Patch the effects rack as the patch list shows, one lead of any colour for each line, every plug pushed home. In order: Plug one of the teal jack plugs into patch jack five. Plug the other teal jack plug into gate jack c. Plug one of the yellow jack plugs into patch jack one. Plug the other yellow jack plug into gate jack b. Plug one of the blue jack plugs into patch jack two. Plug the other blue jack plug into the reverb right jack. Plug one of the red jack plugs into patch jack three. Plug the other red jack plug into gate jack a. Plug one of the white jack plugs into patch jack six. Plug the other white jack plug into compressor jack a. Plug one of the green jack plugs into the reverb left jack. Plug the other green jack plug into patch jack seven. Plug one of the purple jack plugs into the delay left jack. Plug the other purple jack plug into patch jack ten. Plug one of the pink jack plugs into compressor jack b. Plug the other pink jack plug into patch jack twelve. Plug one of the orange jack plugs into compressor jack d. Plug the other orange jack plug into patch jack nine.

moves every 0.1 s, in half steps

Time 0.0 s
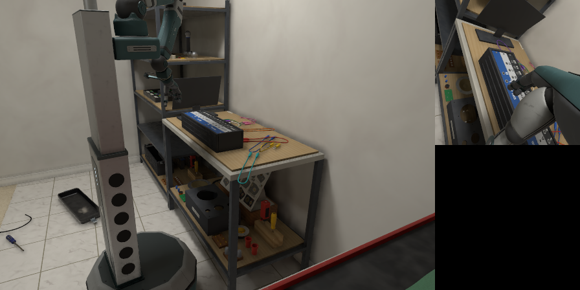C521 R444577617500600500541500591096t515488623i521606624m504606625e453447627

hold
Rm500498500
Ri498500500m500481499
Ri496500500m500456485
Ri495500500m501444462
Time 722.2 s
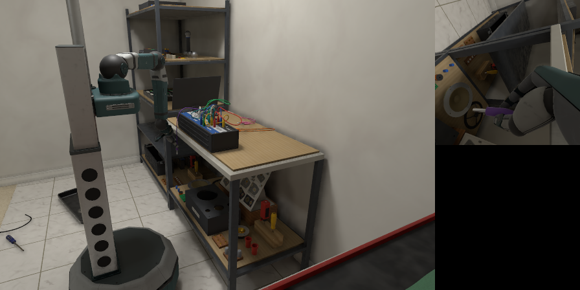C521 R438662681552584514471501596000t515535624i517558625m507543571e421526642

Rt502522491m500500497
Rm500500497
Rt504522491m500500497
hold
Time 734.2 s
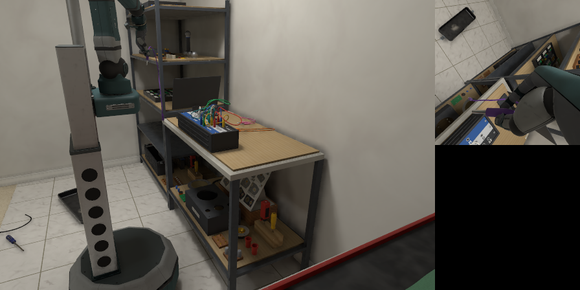C521 R408522655542590491453531583001t514536624i516558625m507546563e392444553

R527606487513508499500
R539602492517512497500
R548600496519514496500
R559594502519516496500
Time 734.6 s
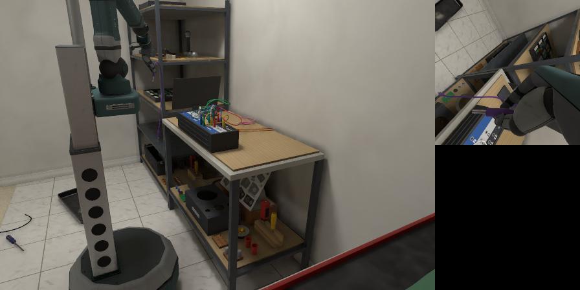C521 R415541654543590497459523589001t514536624i516558625m507546563e391444556

R568590506519518496500
R576582510520520494500
R579578511522520492500
R585570512522520490500
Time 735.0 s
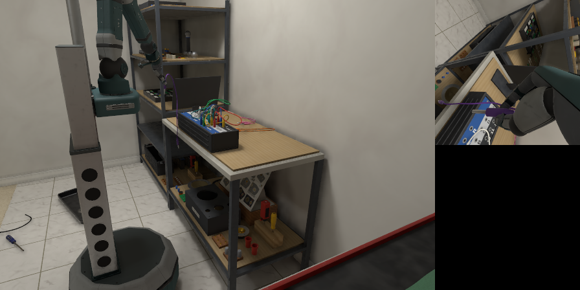C521 R431560657547588503474510596001t514536624i516558626m507546563e396444570

R591562513525520489500
R594558512523520489500
R594554512523520489500
R592550509521520488500
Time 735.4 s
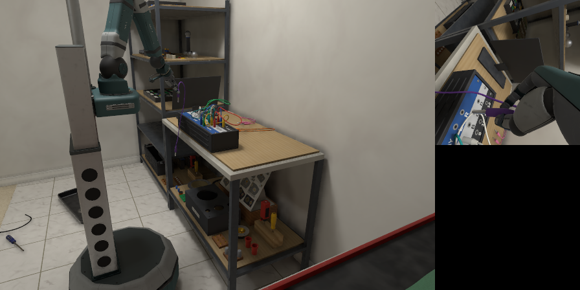C521 R449572660554584510488496599001t514536624i516558625m507546563e406448587

R589548507519518490500
R572556505512514490500
R552562505508510493500
R532566505
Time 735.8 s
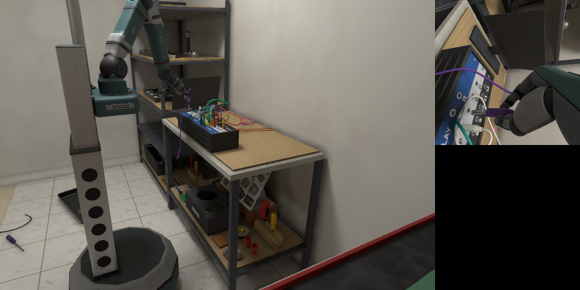C521 R462584661559580511497489599001t514536624i516558625m507546563e418458601

R520560504
R510538502
hold
R500500500
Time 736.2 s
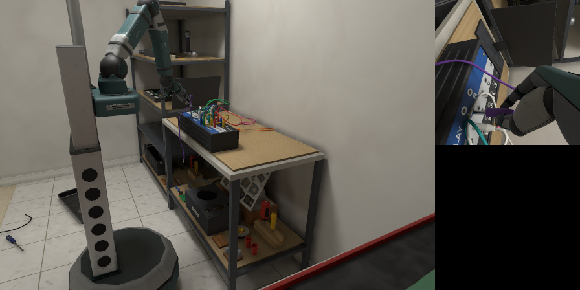C521 R463590661559580511497489599001t514536624i516558625m507546563e424464608

R500500500502500500500
R500500500
hold
R500498500500500500500
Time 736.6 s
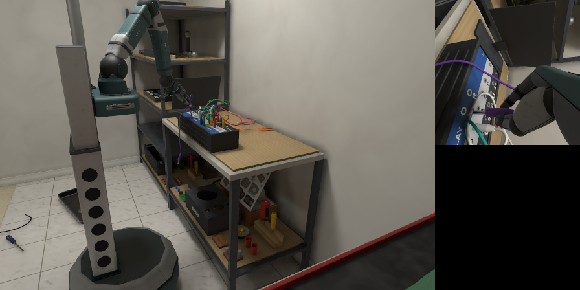C521 R463590661559580511498488599001t514536624i516558625m507546563e424464608

hold
R500500500
hold
hold
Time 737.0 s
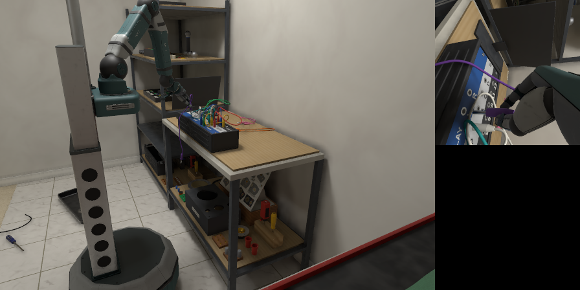C521 R463590661559580511498488599001t514536624i516558625m507546563e424464608

hold
hold
hold
hold
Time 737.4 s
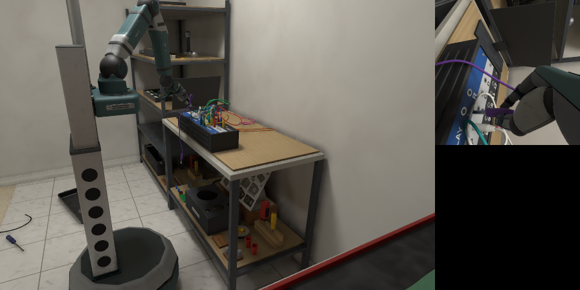C521 R463590661559580511498488599001t514536624i516558625m507546563e424464608

hold
hold
hold
hold
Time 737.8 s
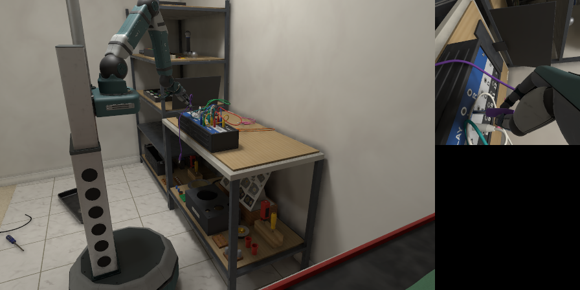C521 R463590661559580511498488599001t514536624i516558625m507546563e424464608

hold
R502512500502502502500
R502524500503504507500
R500528500
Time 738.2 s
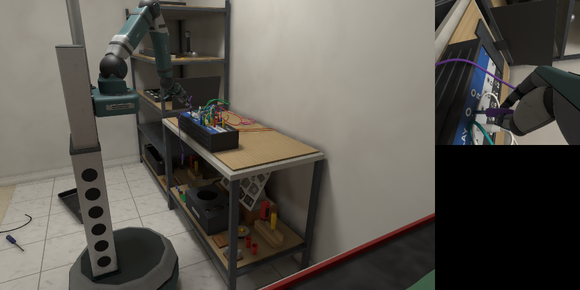C521 R463594661557581510500487599001t514536624i516558625m507546563e425466610

R500520500
R500516498500500500500
R500512498
R500508498t505522491i504478490
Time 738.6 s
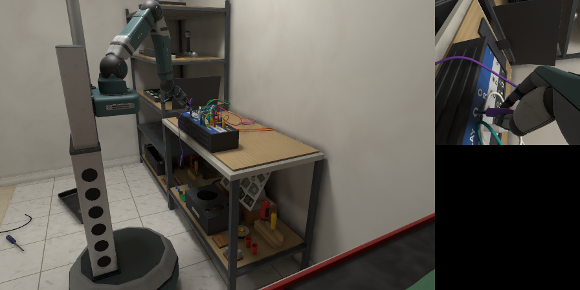C521 R464597661557581510500487599001t514536624i516558625m507546563e427469612

hold
R500500500
hold
hold
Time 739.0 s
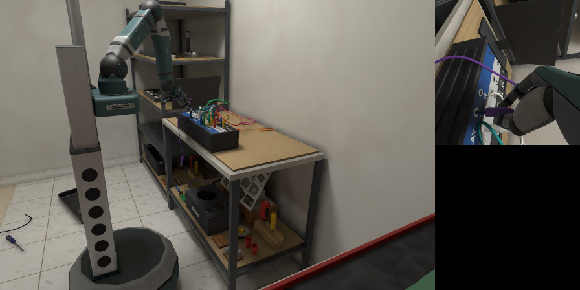C521 R463597661557581510500487599001t515536624i519558626m507546563e427469613

hold
hold
R500502498
R500504498t506533484i504467482m500499501
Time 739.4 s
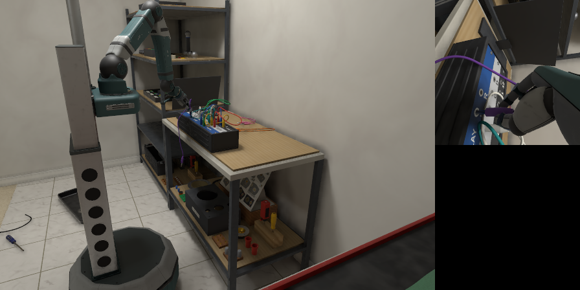C521 R464597661557581510500487599001t515536624i519558626m507546563e427469613

R500506500t507541476i506459473
R500508500t508542475i507459472
R500512498i509458472
R502516498m500501499
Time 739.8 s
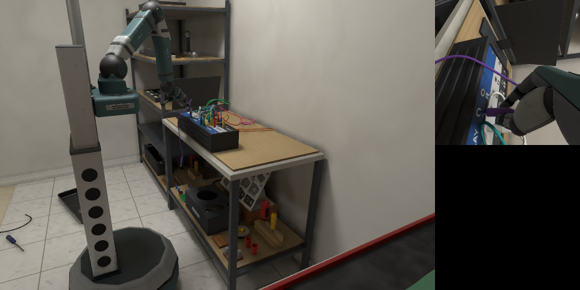C521 R463598661558581511500487599000t513537623i516558625m507545563e427470613

R501514496
R499510496
hold
R498502500
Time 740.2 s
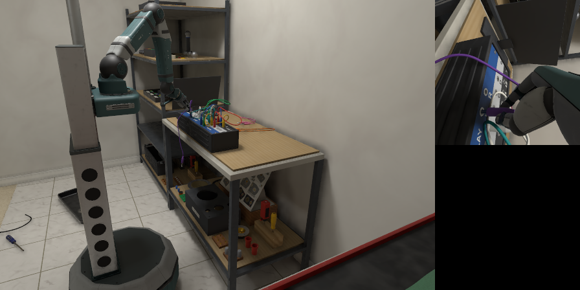C521 R463600661558581511500487599000t514537623i516558626m507546562e428471614

R500502500
R502502500
hold
hold
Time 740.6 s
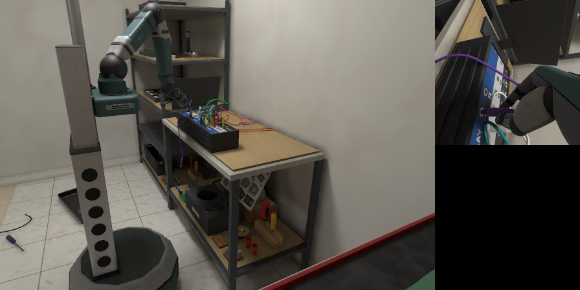C521 R464600661557581510500487599000t514537623i516558625m507546562e428471614

hold
hold
hold
hold
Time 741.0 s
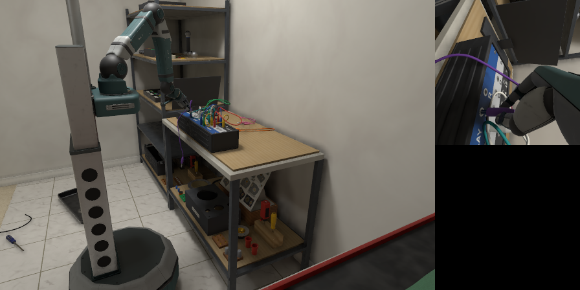C521 R464600661557581510500487599000t514537623i516558625m507546562e428471614

R500500500t509539478i509460475
Rt506530486i506469484
R500498500t502511496i502489496
Rt500499500i500501500
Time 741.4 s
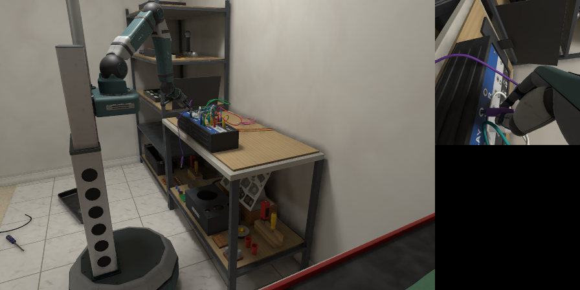C521 R463599661557581510500487599001t514536624i516559626m507546562e428471614

Rt500497500i499503500
Rt500496500i499504500
hold
hold
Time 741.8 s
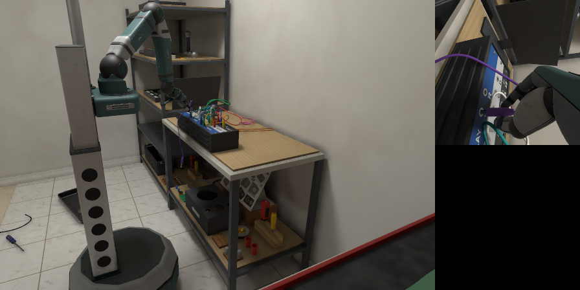C521 R463599661557581510500487599007t514532624i515563626m507546562e428471614

Rt501498500i500500499m500499504
R500498498i500499500m500500505
R500482498t501499501m500499505
R500466500498498500500m499499507
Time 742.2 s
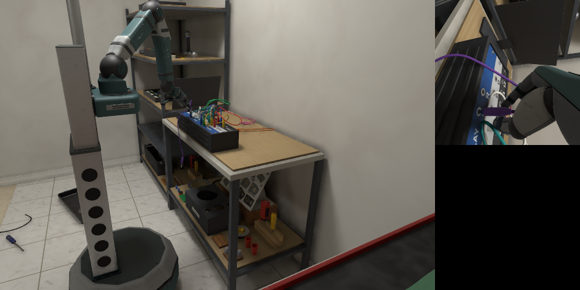C521 R464597661557581510500487599008t515531624i515563626m507545567e427470613

R500462502492496500500
R500468502485494501500m500499505
R500482502488494499500m500500502
R500492500m500500502
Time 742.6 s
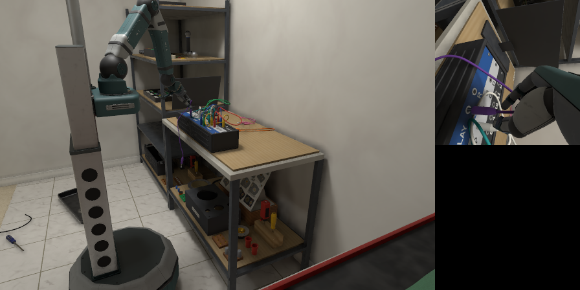C521 R463592661557582506496495600007t515531625i515562626m506543573e423464608

hold
Rt501506500i501494500
hold
Ri501493500
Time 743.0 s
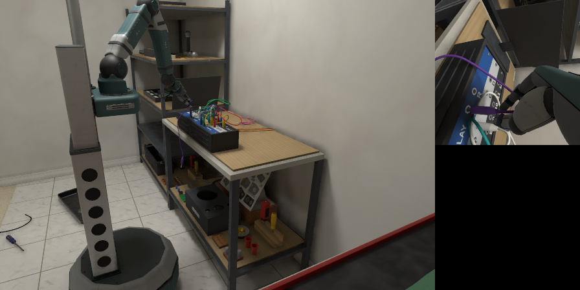C521 R463592661557582506496495600001t515535625i516559626m506543574e423464608

Rt500505500i501493500
Rt500505500i501493499
Rt500505500i501493499
Rt500507500i501492498
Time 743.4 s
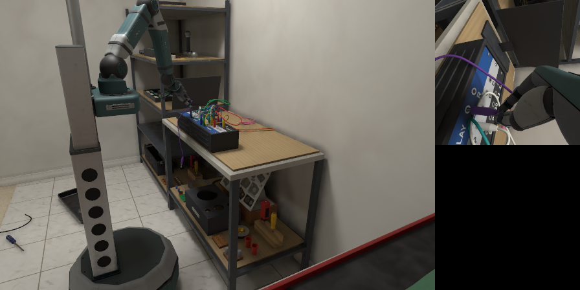C521 R463591661557582506496495600000t516538625i516555627m506543574e423464608

Rt500509497i501490497
Rt502523490i504477490m500500498
Rt504535482i507464481m500500497
R500504500t504539479i508461477m500500497
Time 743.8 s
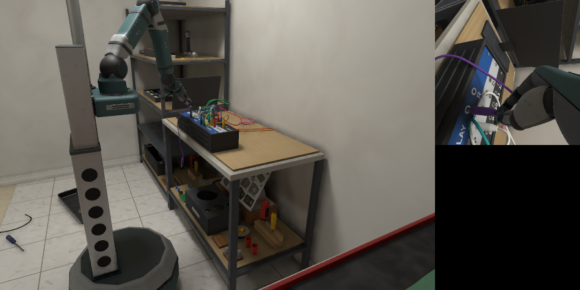C521 R463592661557582506496495600000t516539625i516554626m506544572e423464608

R500508498i508462478m500500497
R502514498m500500497
R502518498m500500497
R502522498m500500497
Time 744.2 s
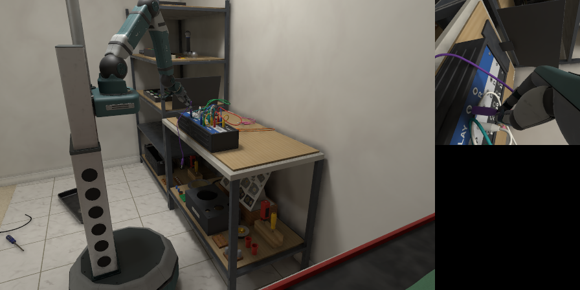C521 R464593661558581507496494600000t516539625i516553626m506544568e424465609

R503526497500502502500m500500497
R505530497m500500497
R503532497t504535483i507465481m500500497
R502530498
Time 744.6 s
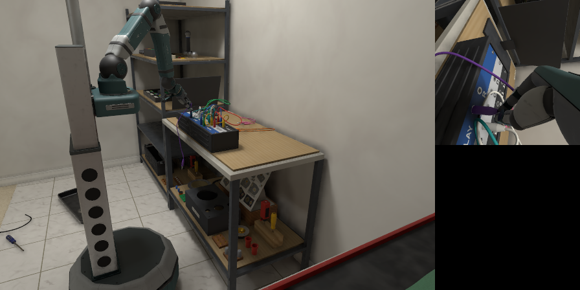C521 R464596661558581507497494600000t516539625i516553626m506544565e426467611

R501528496t504536482i508464480m500501498
R503532497t504534483i507466481
R501532494t503530486i506470485
R500530492t502525490i505475489m500500501
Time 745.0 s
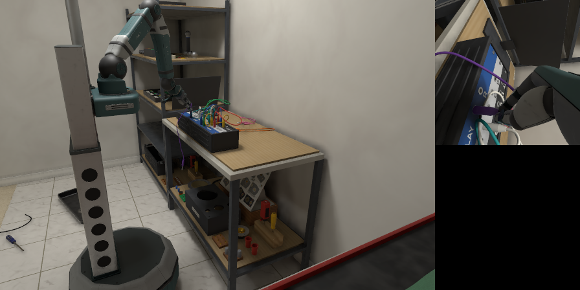C521 R464596661558581508497493600000t515539625i516554626m506545563e426468612

R499530494t502520493i504480492m500500502
R499530496t501515495i503485495m500499503
R503530497t501510497i502489497m500499504
R505530497m500499504
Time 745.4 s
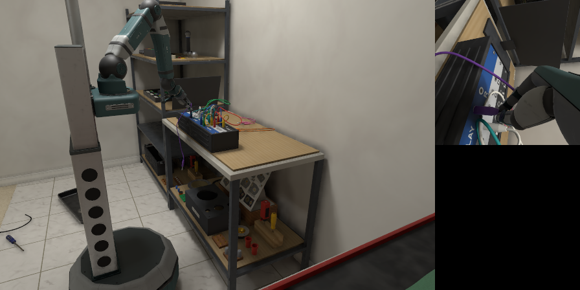C521 R464597661558581508497493600000t513541624i516555626m506544567e426468612

Rm500500503
Rt503509497i502487496m500500502
Rt505510497i502486495
Rt505511497i502485495
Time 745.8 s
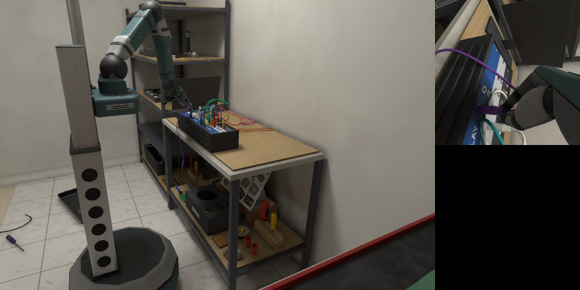C521 R465599661558581507497493600000t511542624i516555627m506543570e427469613

Rt506511497i503484495
Rt505512496i503483494
R499510496t505512496i503481494m500500499
Rt506514495i503481493
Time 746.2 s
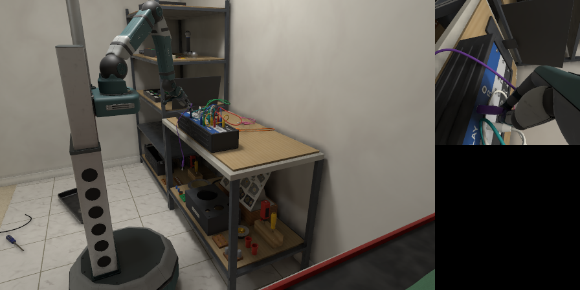C521 R465599662558581507498494600000t511542624i516554626m506543569e427470613

R499506496t506515495i504480493
R498502500
Rt505507497i502488495m500500501
Rt504496500i500500499m500500504
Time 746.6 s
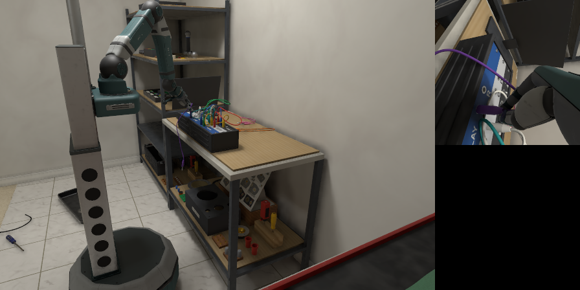C521 R465599662557582506497494600000t511542624i516554626m506543569e427469612

R498504498t504490500i499510500m500500505
Rt504489501i499509499m500500505
Rt504490501i499508499
Rt501496500m500501502
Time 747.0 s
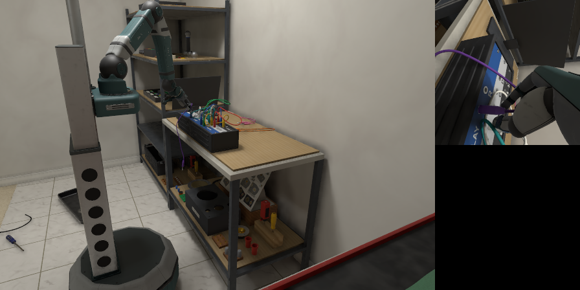C521 R464599661557582506497494600006t515531624i515562625m506543574e427469613

R502500500i500501500
Rt499501500
hold
hold
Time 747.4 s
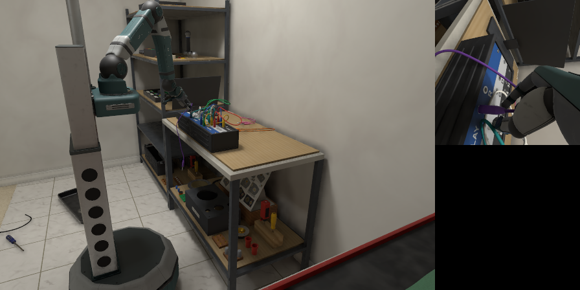C521 R465599661557582506497494600008t515531625i515563625m506544575e427469613

hold
hold
R500496500t500498500i500501500
R494476499t500497500i500503500
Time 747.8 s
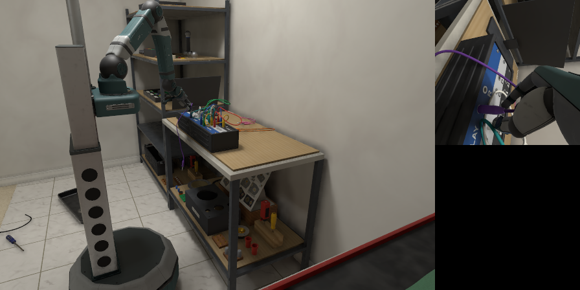C521 R465598661557582506497494600009t515530625i516564625m506544575e427469612

R488454497500498500500t500497500m499500500
R484438497500496500500
R480434498498496500500m500499499
R466436495495494503500
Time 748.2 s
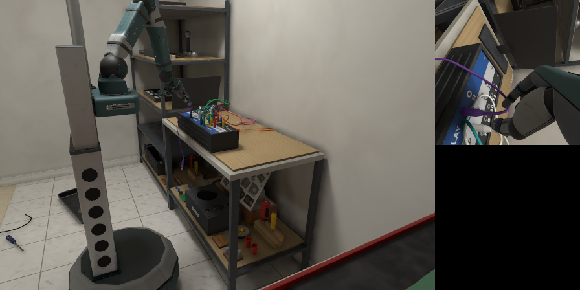C521 R461586661557582507495495600012t515528625i516566625m506544575e421460605

R449446489493490505500
R426474482488486508500
R415510478484484509500
R426550482486486509500
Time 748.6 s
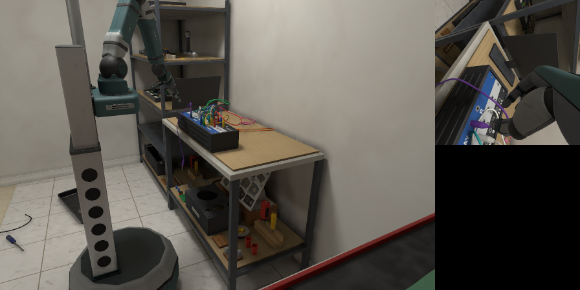C521 R446583657553585505485503599012t515528625i516566625m506543574e412453597

R445580490488490508500
R458600495491492506500
R466604497491492504500
R472606498493494505500
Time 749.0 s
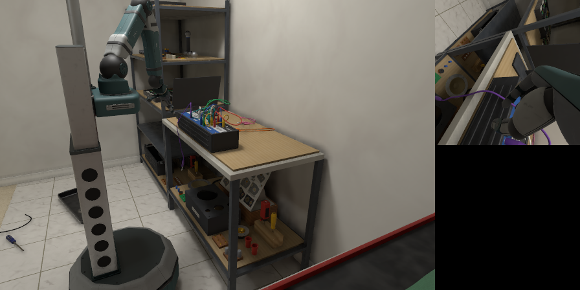C521 R438603656549587502479510597012t515528625i516566625m506543574e415463612

R475604501497498505500
R479606504499500506500
R480606506501502506500
R484606509503506507500
